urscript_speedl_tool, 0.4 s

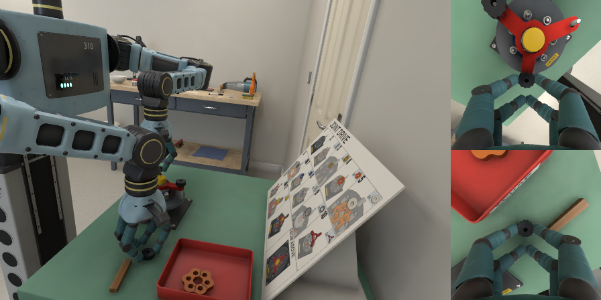R -137 385 436, 0 100 0, -74 0 -67, 20, tips 19 -19 131, 19 18 131, -19 7 127, -19 -7 127. L -168 305 667, 0 100 0, -88 0 -47, 20, tips 19 19 131, 19 -17 131, -19 -6 127, -19 6 127. Base. Camera 403, 3 34 94, 100 -9 0

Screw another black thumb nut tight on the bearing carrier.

speedl(in_tool([0.000, 0.000, 0.000, 0.00, 0.00, 0.00]), a=5) # right
rq_move(242) # right
set_thumb([0.000, 0.000, 0.000]) # right
set_index([0.000, 0.003, 0.001]) # right
set_middle([0.000, 0.000, 0.000]) # right
set_ring([0.000, 0.000, 0.000]) # right
speedl(in_tool([0.018, -0.036, 0.001, 0.00, 0.00, 2.22]), a=5) # left
rq_move(243) # left
set_thumb([-0.001, 0.014, 0.005]) # left
set_index([0.000, -0.019, 0.009]) # left
set_middle([0.000, -0.018, 0.006]) # left
set_ring([0.000, 0.017, 0.006]) # left
set_base([0.000, 0.000, 0.000])
